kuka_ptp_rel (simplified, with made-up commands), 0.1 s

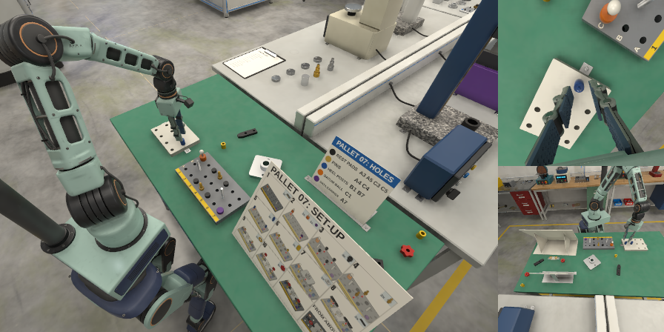R joints -55 27 -49 113 25 52 62, 446 111 947, 0 -1 -100, -93 -36 1, 31. Torso joints 335. Base. Camera -94 -503 1655, 56 31 -77, 47 -88 -2

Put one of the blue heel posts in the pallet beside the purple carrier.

PTP_REL {A1 1.00, A2 1.21, A3 1.11, A4 0.38, A5 1.25, A6 -1.37, A7 -0.99}
